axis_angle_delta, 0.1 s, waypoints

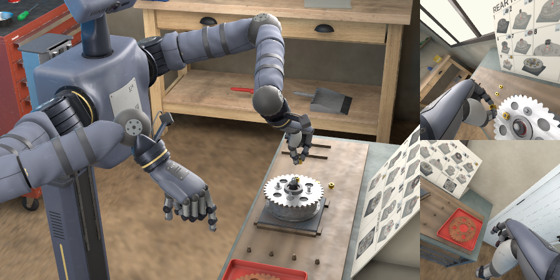R 460 -323 1102, 0 0 -100, 100 0 0, 56, tips 15 -1 125, 15 95 126, 6 44 74, -10 40 65, -22 39 59. L 543 137 1010, 0 0 -100, -41 -91 0, 1, tips 15 -36 124, 16 -59 125, 7 -45 63, -10 -42 56, -22 -42 51. Base. Camera 939 -1207 1826, -38 79 -48, 91 42 -4

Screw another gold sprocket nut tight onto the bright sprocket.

right position: 0.0 0.0 0.0; rotation: 0.97 -0.14 0.18 0.1; gripper: 5.7; index: 0.0 0.0 0.0; middle: 0.0 0.0 -0.1; ring: 0.0 0.0 0.0; little: 0.1 -0.1 -0.1
left position: 0.8 -6.9 0.0; rotation: 0.02 0.01 1.00 15.2; gripper: 0.0; thumb: 0.1 -1.4 -0.4; index: 0.2 1.4 -0.5; middle: 0.0 0.0 0.0; ring: 0.0 0.0 0.0; little: 0.0 0.0 0.0
base: 0.0 0.0 0.0
